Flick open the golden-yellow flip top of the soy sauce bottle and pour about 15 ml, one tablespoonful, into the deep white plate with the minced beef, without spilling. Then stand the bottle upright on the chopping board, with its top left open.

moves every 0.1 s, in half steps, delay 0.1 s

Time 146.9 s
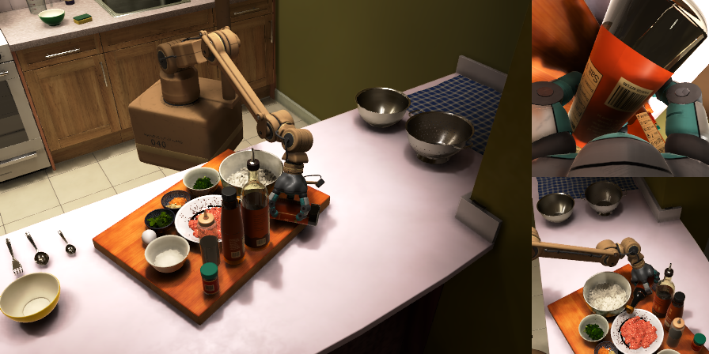C537 R511747532487588454489453412073t500443619i537521618m463521618e458659636

hold
hold
hold
hold
hold
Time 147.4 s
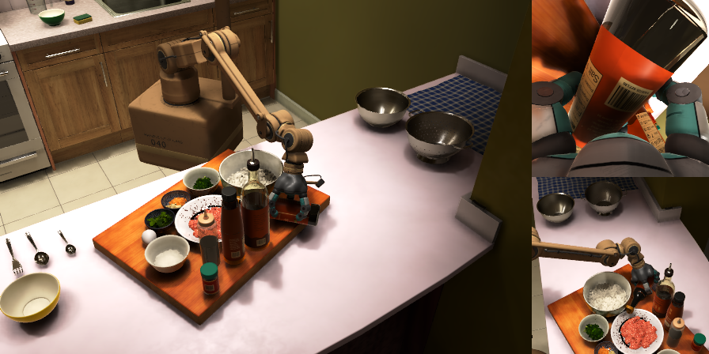C537 R511747532487588454489453412073t500443619i537521618m463521618e458659636

hold
hold
hold
hold
hold
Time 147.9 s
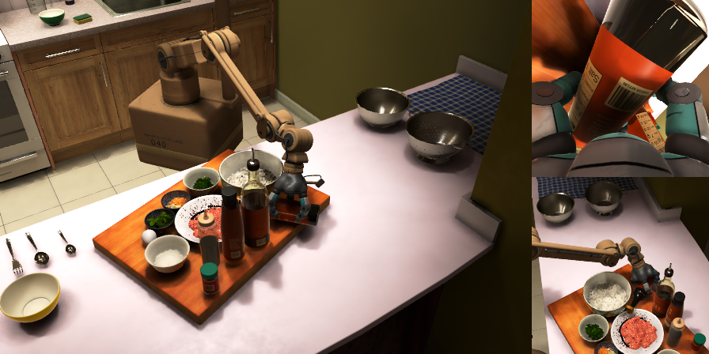C537 R511747532487588454489453412073t500443619i537521618m463521618e458659636

hold
hold
hold
hold
hold
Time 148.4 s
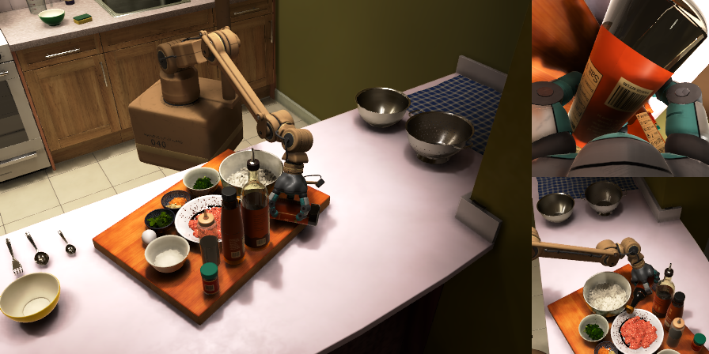C537 R511747532487588454489453412073t500443619i537521618m463521618e458659636

hold
hold
hold
hold
hold
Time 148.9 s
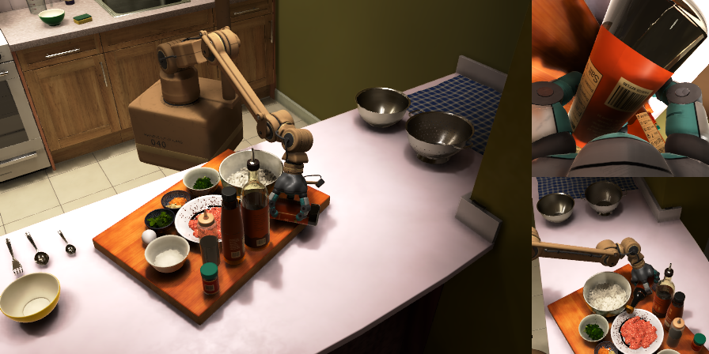C537 R511747532487588454489453412073t500443619i537521618m463521618e458659636

hold
hold
hold
hold
R498492502500500502500
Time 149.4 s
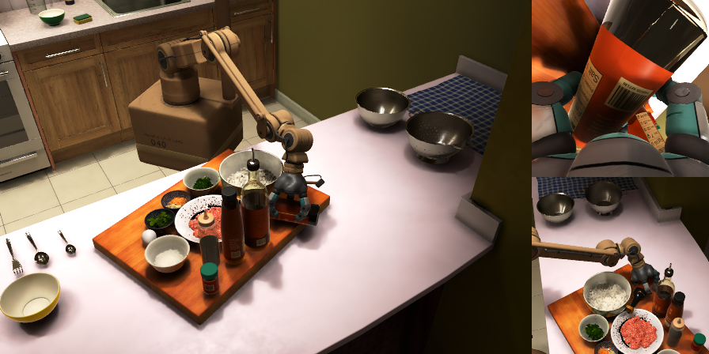C537 R511747532487588454489453412073t500443619i537521618m463521618e458659636

R498490502501500504500
R500490502503500504500
R500490502503500504500
R498492502501500504500
R500488502501500508500
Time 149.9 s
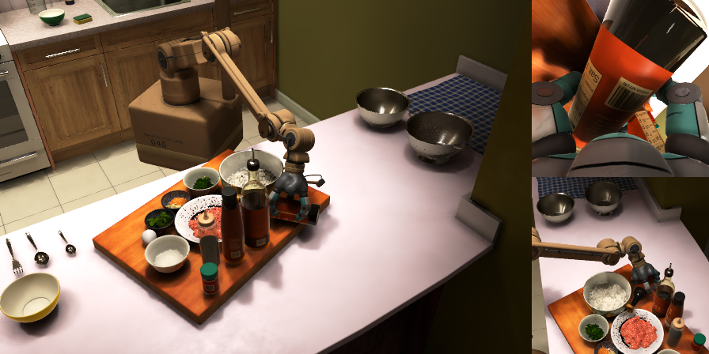C537 R511746532484588455491454412073t500443619i537521618m463521618e459660636

R500484500502500512500
R502480500503500516500
R502478502503500518500
R507474505503500520500
R507474507504500522500
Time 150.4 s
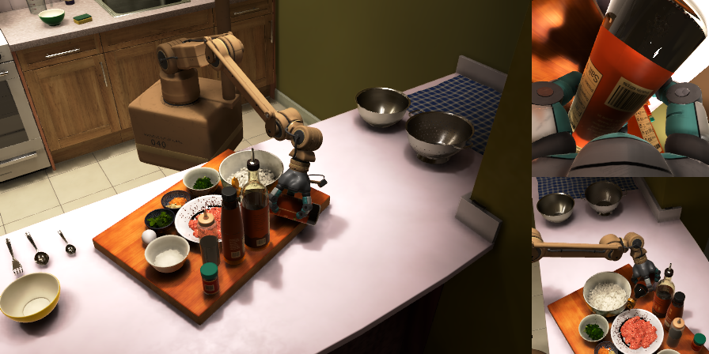C537 R512743532473586457497454411073t500443619i537521618m463521618e461664636

R507472507504500526500
R509472507505498528500
R513472514501492530500
R514476520495486531500
R517476526493482532500
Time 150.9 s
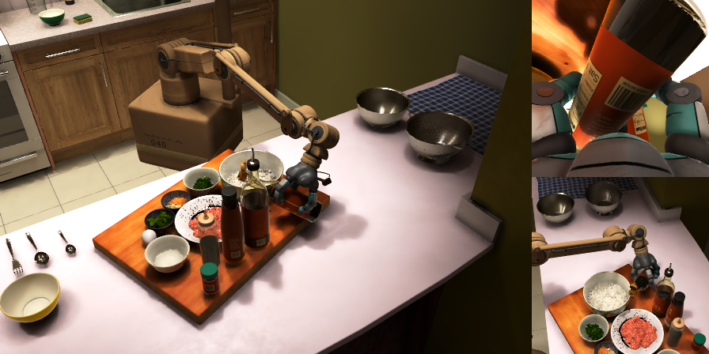C537 R514737534454578457511457410073t500443619i537521618m464521618e467675636

R517476526493482532500
R518478525493482532500
R516480524493482532500
R517480526495482531500
R517480526495482531500
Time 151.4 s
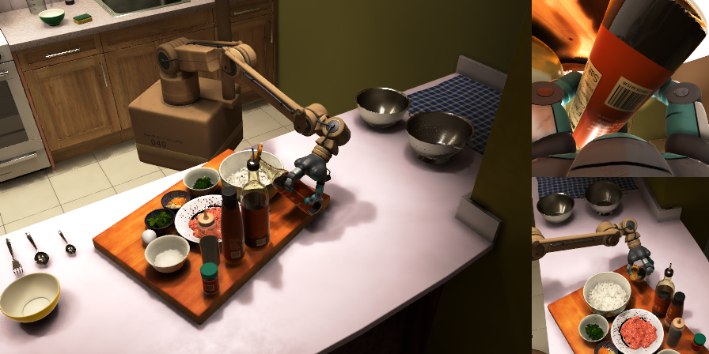C537 R518733540443559444538458417073t500443619i536521618m464521618e472675642

R517484526493480532500
R517486526493480532500
R515490526493482530500
R515492526493482530500
R515494528493482532500
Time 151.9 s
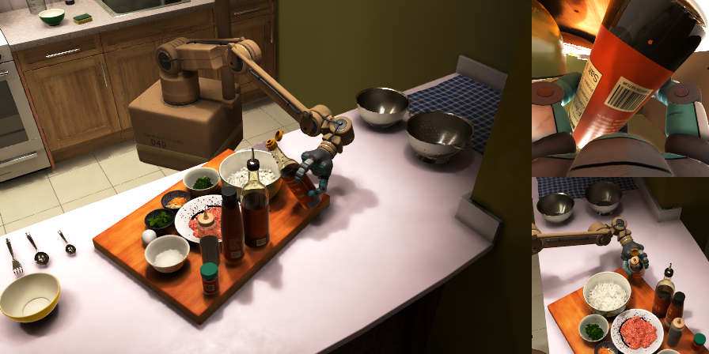C537 R523730546440539430562468428073t500443619i536521618m464521618e476673647

R515496528493482532500
R515498528493482532500
R515500528493482532500
R515502528493482532500
R513502526495482531500
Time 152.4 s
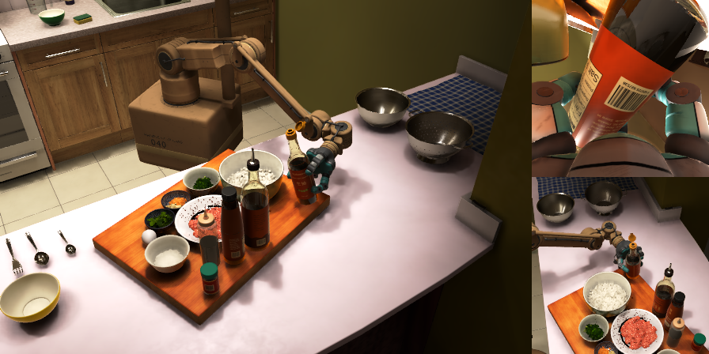C537 R527730552445517419580484442073t500443619i536521618m464521618e479673651

R512504522494484527500
R507506519496488523500
R506512513498492514500
R501516508499496506500
R500516502
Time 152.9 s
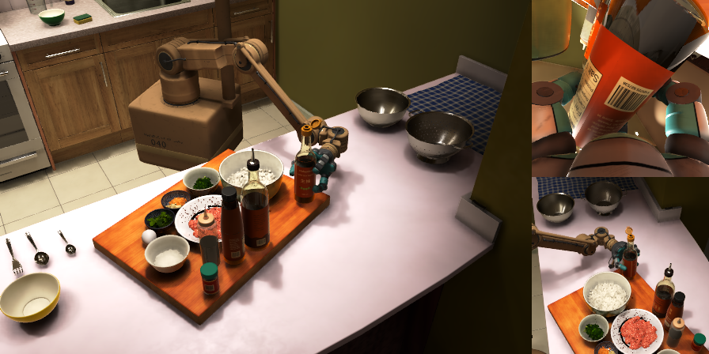C537 R530733557452504412588499452073t500443619i536521618m464521618e482675653

R498514500
R498508500
R498500502
hold
hold
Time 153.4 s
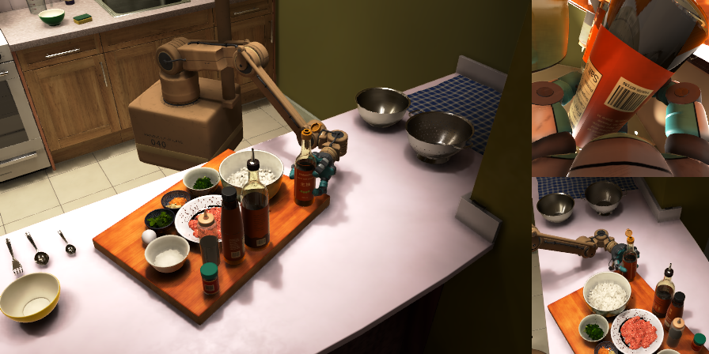C537 R529736557452503412588499452073t500443619i536521618m464521618e482678653

hold
hold
hold
hold
hold
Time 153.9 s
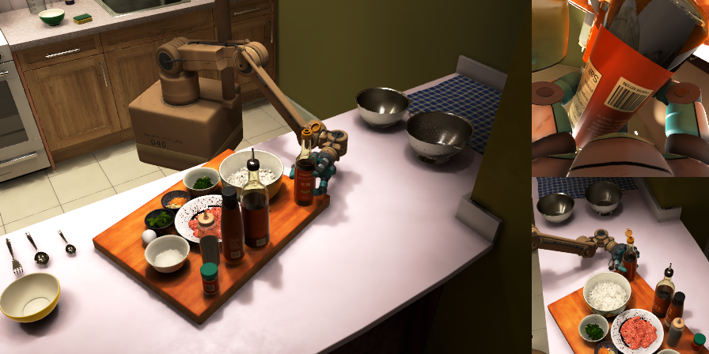C537 R529736557452504412588499452073t500443619i536521618m464521618e482678653

hold
hold
hold
hold
hold
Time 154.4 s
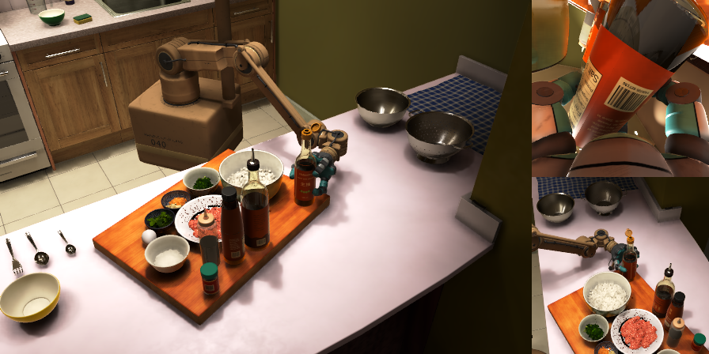C537 R530736557452504412588499452073t500443619i536521618m464521618e482678653

hold
hold
hold
hold
hold
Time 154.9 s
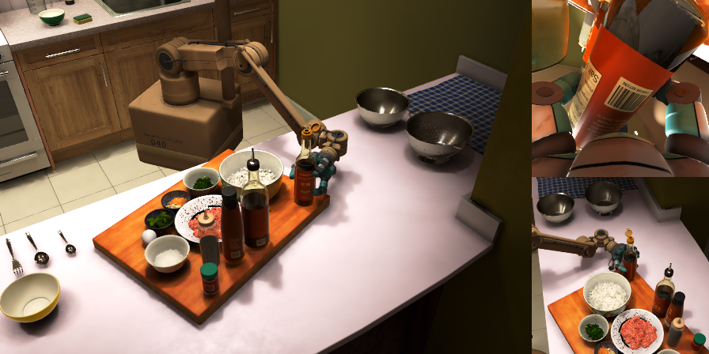C537 R530736557452504412588499452073t500443619i536521618m464521618e482678653

hold
hold
hold
hold
hold
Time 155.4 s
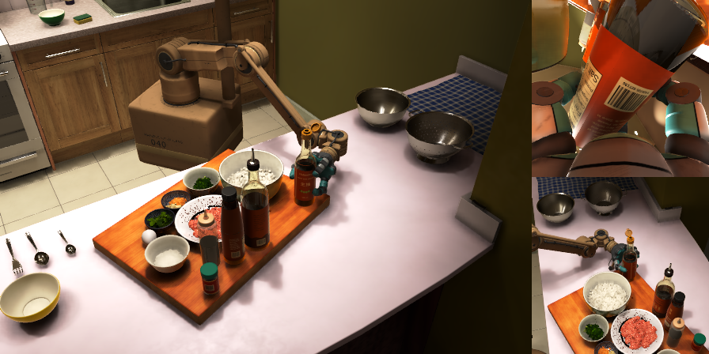C537 R530736557452504412588499452073t500443619i536521618m464521618e482678653

hold
hold
hold
hold
hold
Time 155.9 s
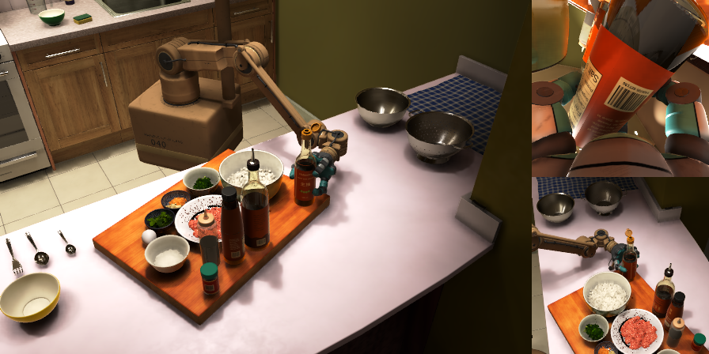C537 R530736557452504412588499452073t500443619i536521618m464521618e482678653

hold
hold
hold
hold
hold
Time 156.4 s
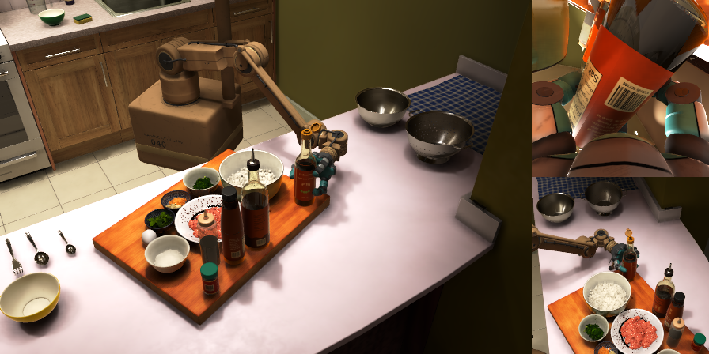C537 R530736557452504412588499452073t500443619i536521618m464521618e482678653

hold
hold
hold
R498484500
R498472500500502500500
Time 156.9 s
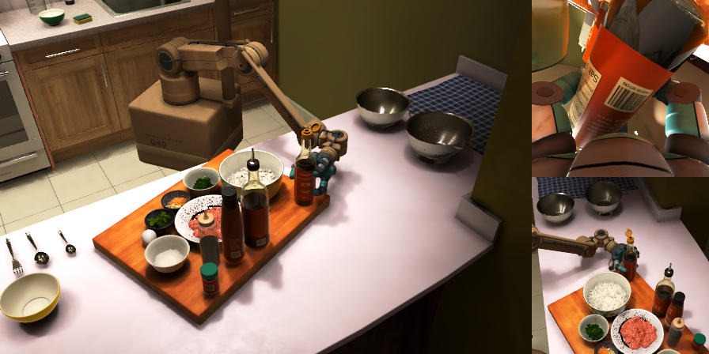C537 R530736557452504412588499452073t500443619i536521618m464521618e482678653

R495468495503506491500
R490472488503512483500
R486480480504516475500
R484486476505518471500
R484490476507520470500
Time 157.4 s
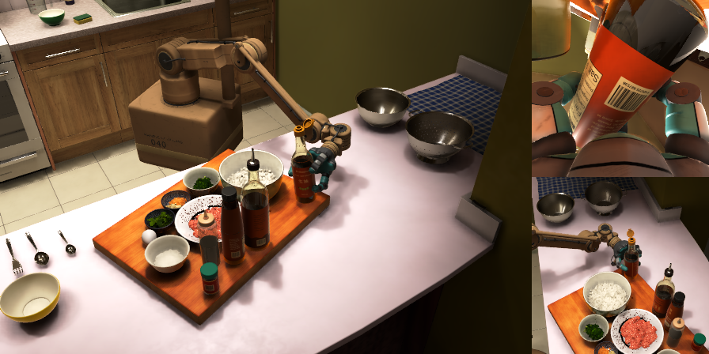C537 R528731554446513417582488444073t500443619i536521618m464521618e481674652

R484490476507520470500
R484492476507520468500
R482494477507520468500
R482496477507520470500
R484498478507518470500
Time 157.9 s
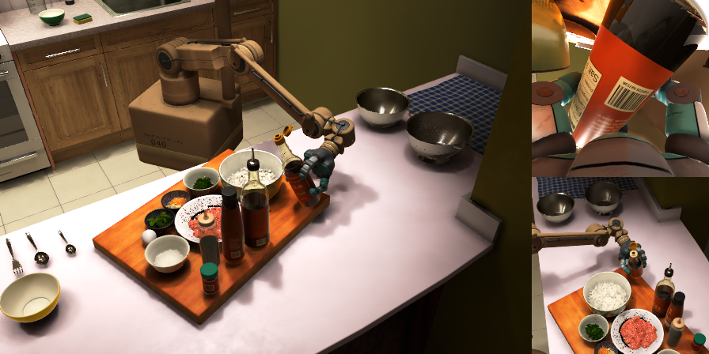C537 R523730547438534429565471429073t500443619i536521618m464521618e478675648

R484500478507518470500
R482502479507518470500
R482504479507518472500
R484506478507518472500
R484506480507518472500
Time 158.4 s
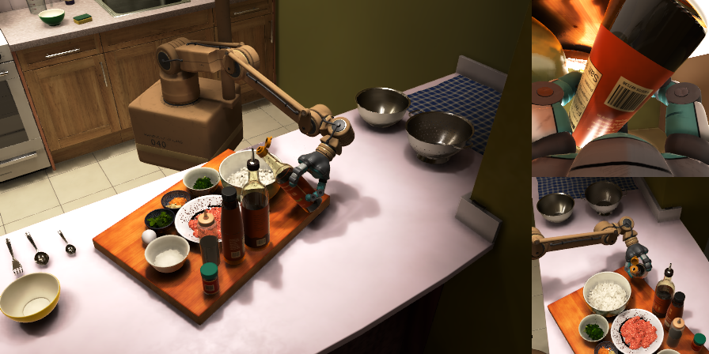C537 R519732541439554442543461418073t500443619i536521618m464521618e474677643

R483508481506518473500
R483508481506518473500
R483508481505518471500
R484508480507516470500
R483508481507516472500
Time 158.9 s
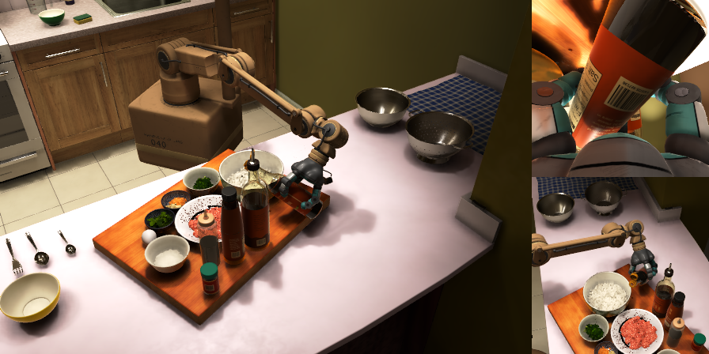C537 R515735535446572455517458411073t500443619i536521618m464521618e470680638

R487510486504510475500
R491512493498504476500
R492510501496500476500
R492508501496500478500
R492510499499498482500
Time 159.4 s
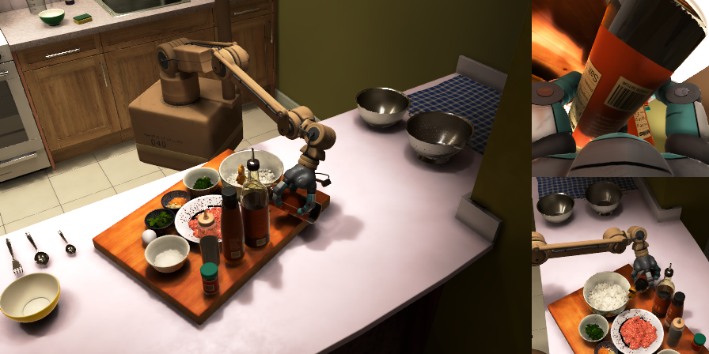C537 R513740533461582458503456410073t500443619i536521618m464521618e465673636

R494510499499498482500
R496508501499500484500
R496506501497500484500
R496506501498500486500
R494504503500500488500
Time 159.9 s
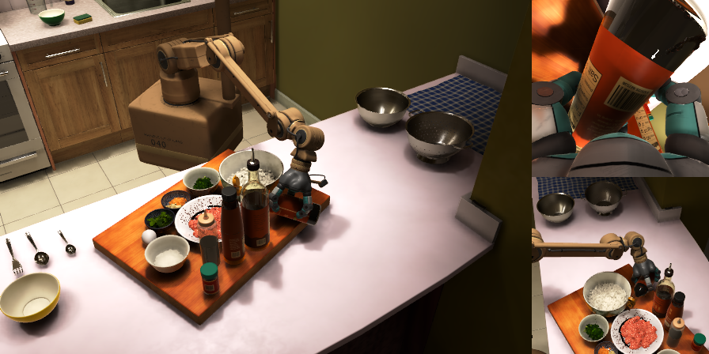C537 R512744532473586456496454412073t500443619i536521618m464521618e462665636

R497502505500500488500
R499502504500500490500
R499502504499500492500
R499502504499500492500
R499500504499500492500
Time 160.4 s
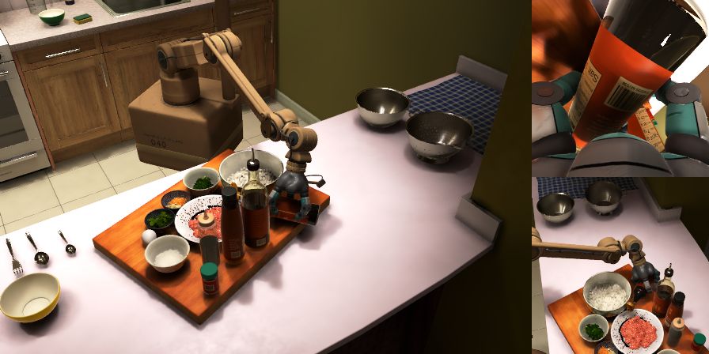C537 R511746532481587455492453412073t500443619i536521618m464521618e460661636

R499498504501500494500
R499498504501500496500
R500498502
R500496502499500496500
hold
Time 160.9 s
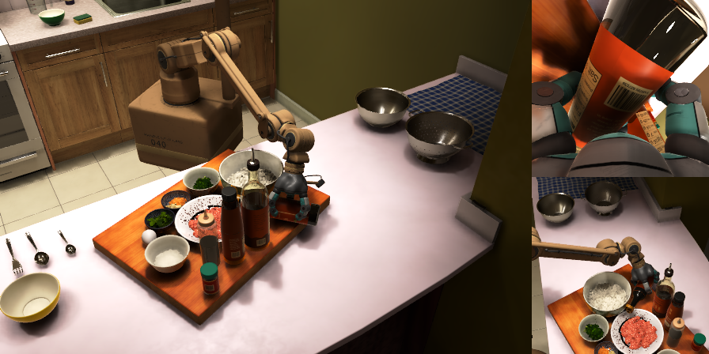C537 R511747532485588455490453412073t500443619i536521618m464521618e459660636

R498494502
hold
hold
R498494502
hold
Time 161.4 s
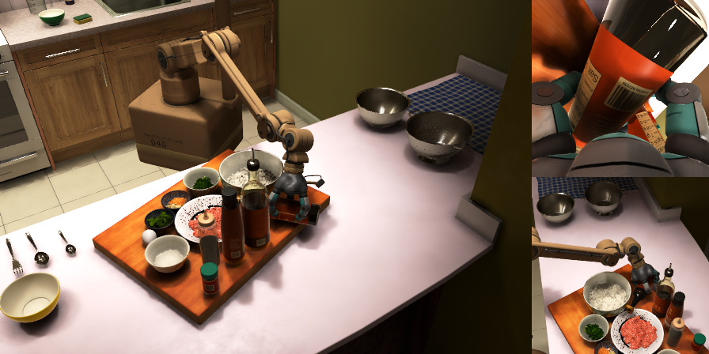C537 R511747532486588454490453412073t500443619i536521618m464521618e459660636

hold
hold
hold
R498494502502500498500
hold
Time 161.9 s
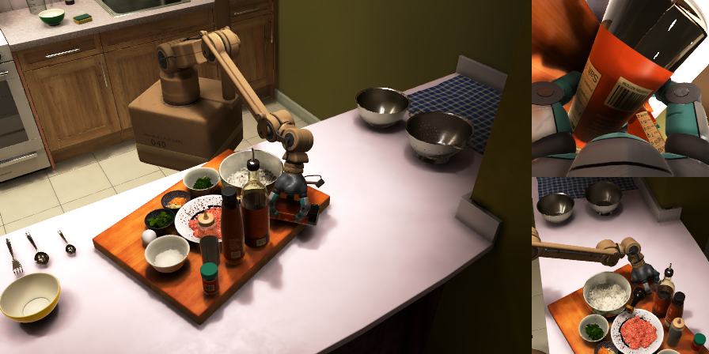C537 R511747532486588454490453412073t500443619i536521618m464521618e458660636

hold
R500492502500500498500
hold
R499490504500500498500
hold
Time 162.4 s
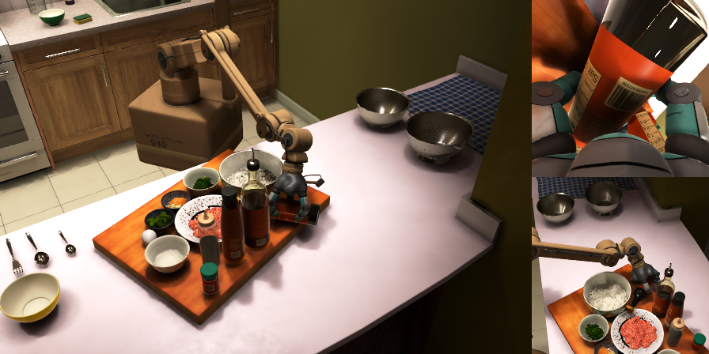C537 R511747532487588454489453413073t500443619i536521618m464521618e458659636

R498492502502500498500
hold
R500492502
hold
hold
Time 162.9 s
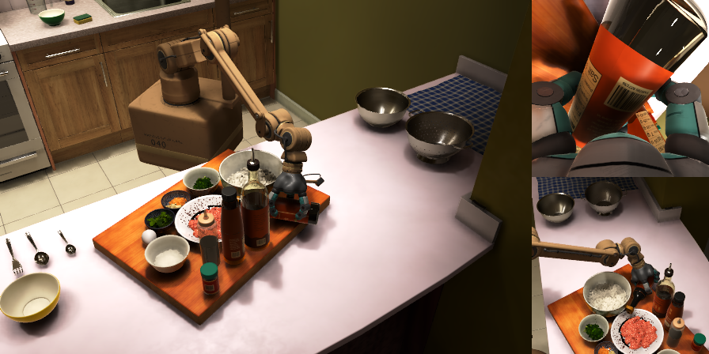C537 R511746532488588455488453412073t500443619i536521618m464521618e458658636

R498494502
hold
hold
hold
R498494502500500498500
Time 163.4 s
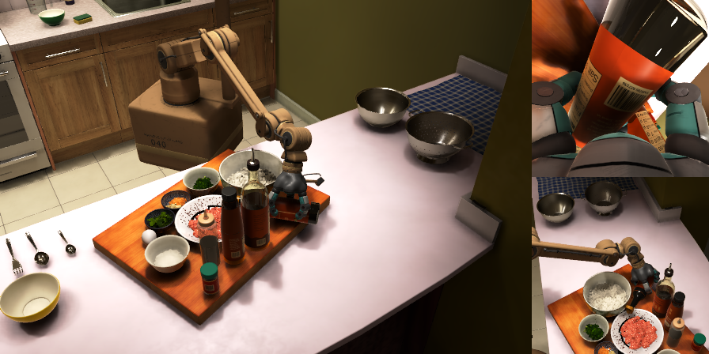C537 R511746532488588455488453412073t500443619i536521618m464521618e458658636

hold
hold
hold
hold
hold
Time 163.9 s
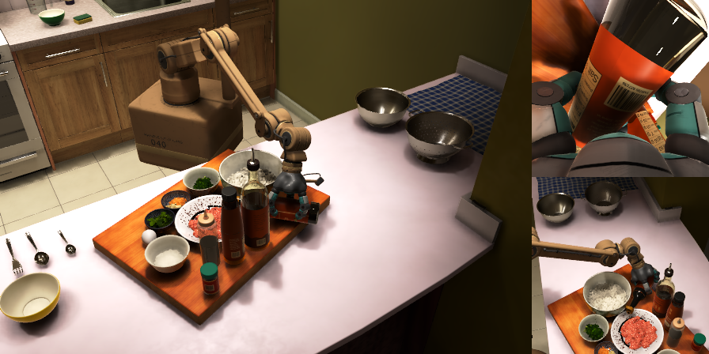C537 R511746532489588454488453413073t500443619i536521618m464521618e457658636

hold
hold
hold
hold
hold
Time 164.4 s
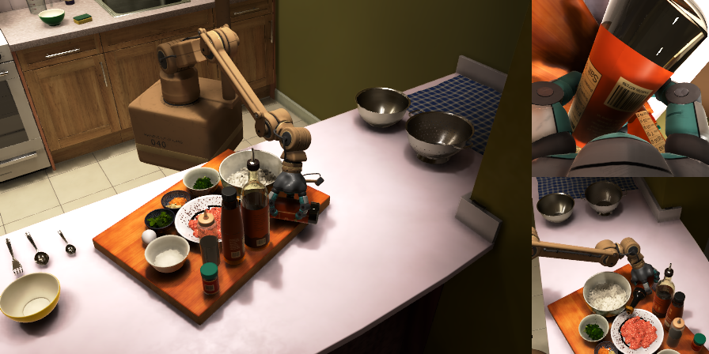C537 R511746532489588454488453413073t500443619i536521618m464521618e457658636

hold
hold
hold
hold
hold
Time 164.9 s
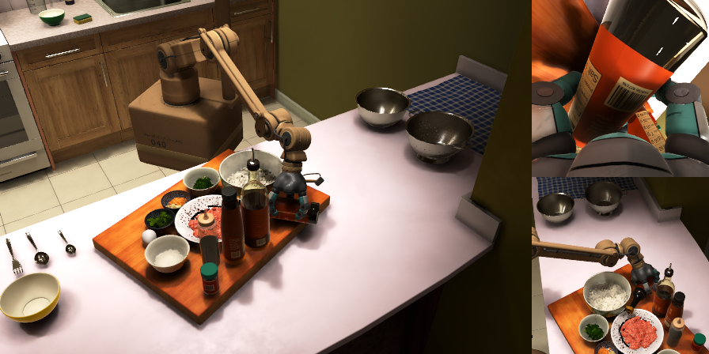C537 R511746532489588454488453413073t500443619i536521618m464521618e458658636

R500494502500500502500
R500496502
R500498502500500502500
R498498502503500504500
R498496502503500504500
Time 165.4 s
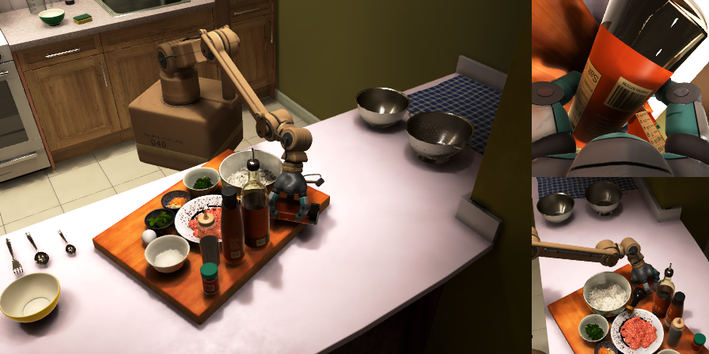C537 R511747532487588454489453413073t500443619i536521618m464521618e458658636

R498492502501500506500
R500488502501500508500
R500484502502500510500
R502484502502500514500
R502480502503500516500
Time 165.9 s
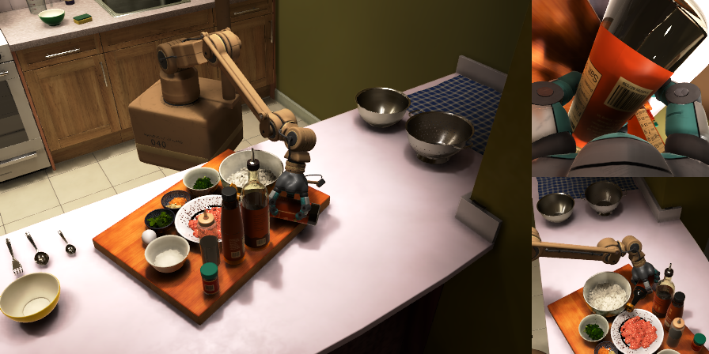C537 R511746532481587455492453412073t500443619i536521618m464521618e459661636

R504478501503500518500
R505474503503500520500
R505474505506500523500
R507472507504500526500
R510472509505500528500
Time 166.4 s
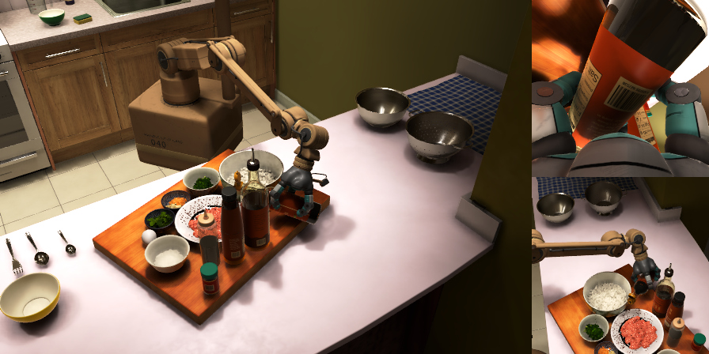C537 R512741532465584458501456410073t500443619i536521618m464521618e463668636

R513474514499494529500
R516476520495486531500
R517476526493482532500
R517476526493482532500
R517478526493482532500
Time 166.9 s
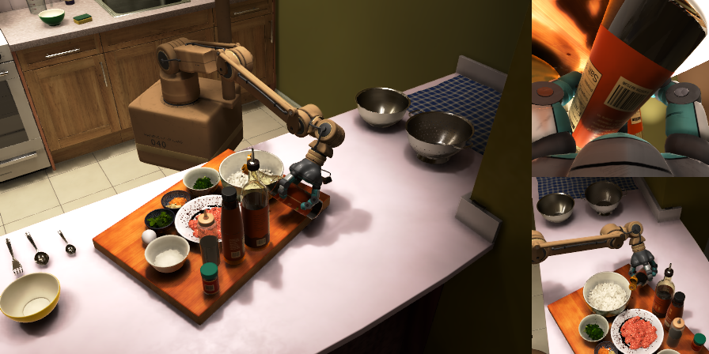C537 R516735536448571452521456413073t500443619i536521618m464521618e469675638

R516478524493482532500
R518480525495480531500
R517482526495480531500
R517484526493482532500
R515486526493482532500
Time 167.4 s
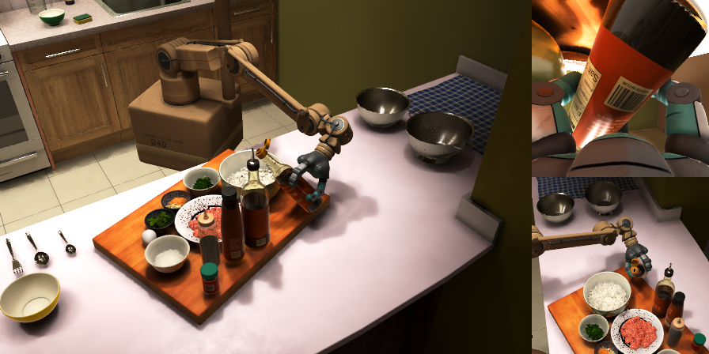C537 R520731542440551438548461421073t500443619i536521618m464521618e474674644

R517490526493482532500
R515492526493482532500
R517494528493482532500
R515496528493482532500
R515500528493482532500
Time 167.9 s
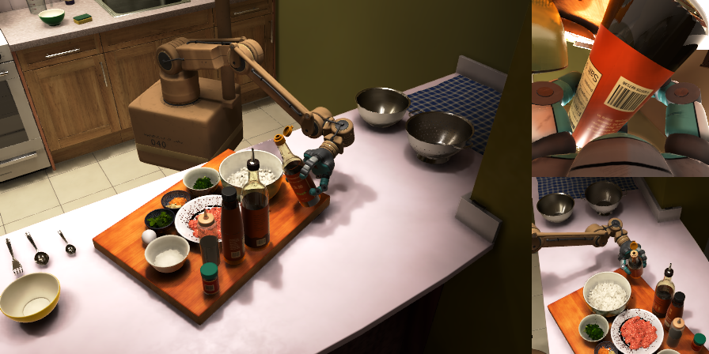C537 R524730548440529425570474434073t500443619i536521618m464521618e478674648

R515502528495482531500
R515502526495482531500
R513502526493482530500
R510504525494484525500
R508508521496488523500
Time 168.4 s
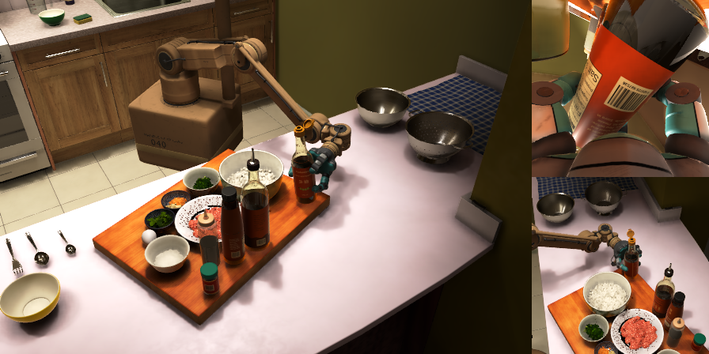C537 R528731555448509415585492448073t500443619i536521618m464521618e481674652

R506512513498492514500
R503516506499496506500
R500516502
R498514500
hold
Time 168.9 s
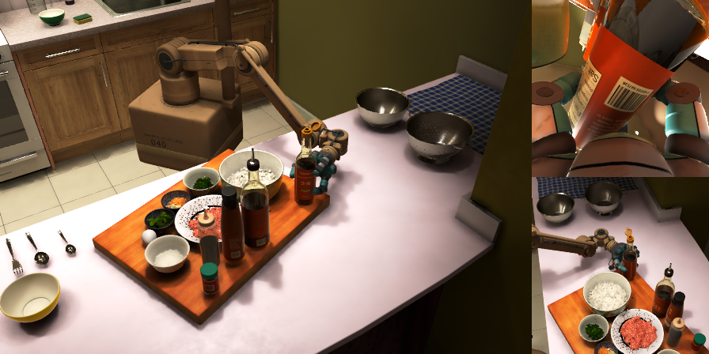C537 R530736557452503412588498452073t500443619i536521618m464521618e482678653

R498500502
hold
hold
hold
R498498500
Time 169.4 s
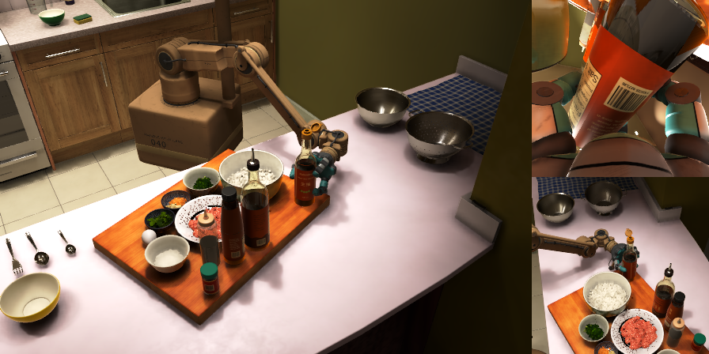C537 R530736557452503412588499452072t500443619i536521618m464521618e482678653

hold
R500496500
hold
hold
R498498502
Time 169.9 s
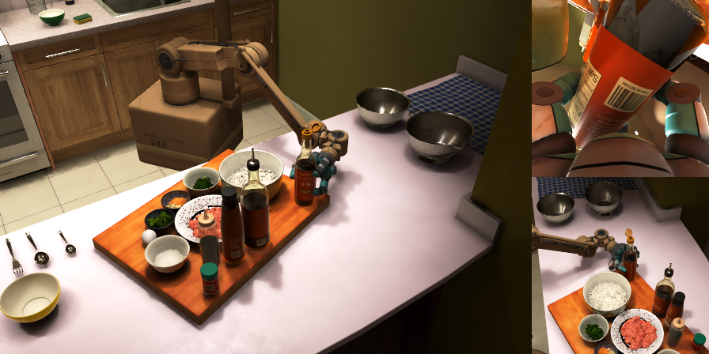C537 R530736557452503412588499452072t500443619i536521618m464521618e482678653

R498496502
hold
hold
hold
Rt500529492
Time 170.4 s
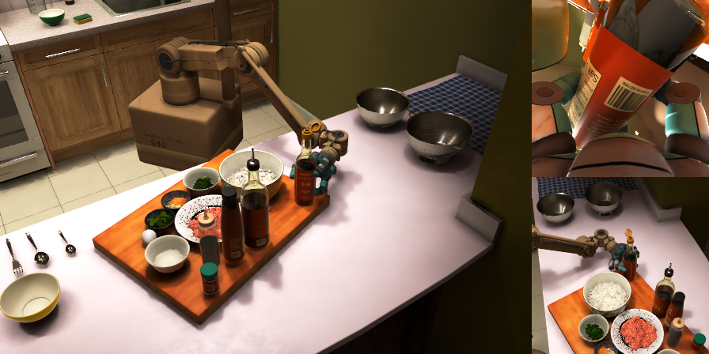C537 R530736557452503412588498452072t500443619i536521618m464521618e482678653

R500498500t500526495i485491494m515491495
Rt500511500i500500501m500500501
Rt500495501i517510502m483510502
Rt500490500i522513501m478513501
Rt500489500i524514499m476514499
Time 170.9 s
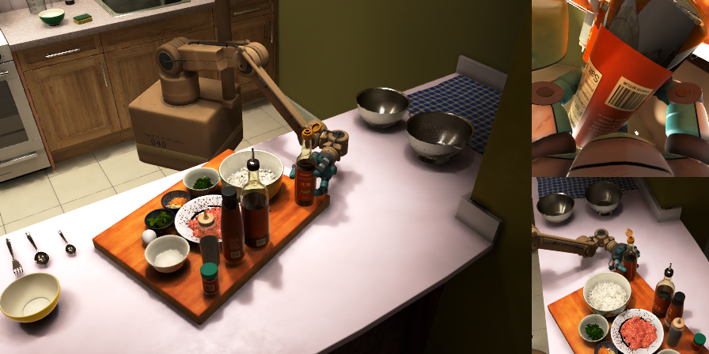C537 R530736557452503412588498452083t500441620i542524620m458524620e482679653

Rt500491499i515509498m485509498
Rt500497500i506503499m494503499
hold
Rt500501500m501499500
hold
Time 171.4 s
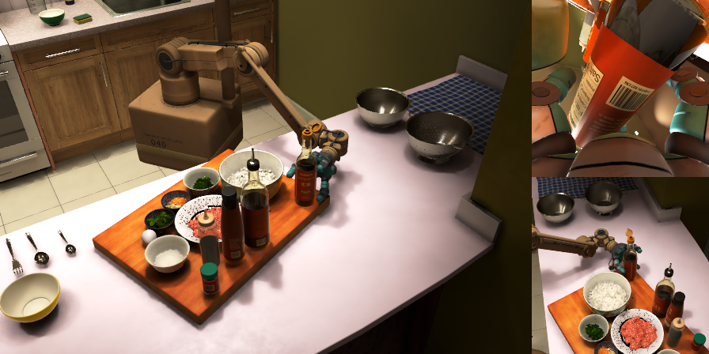C537 R530736557452503412588498452116t500432620i559534620m441534619e482678653

hold
hold
hold
hold
hold
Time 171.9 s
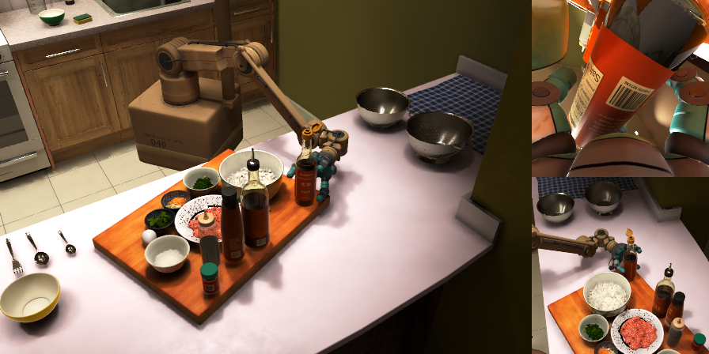C537 R530736557452503412588498452114t500433620i559534620m442534619e482678653

R498500500
hold
R500500500
R500500500
hold
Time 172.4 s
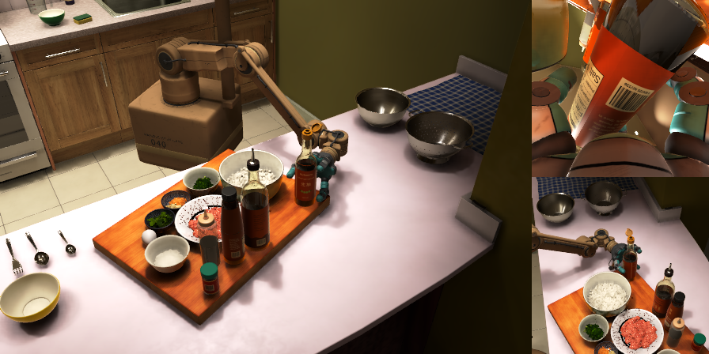C537 R530736557452503412588498452114t500433620i559534620m442534619e482679653

hold
hold
R504498511
R510496525
R521490543
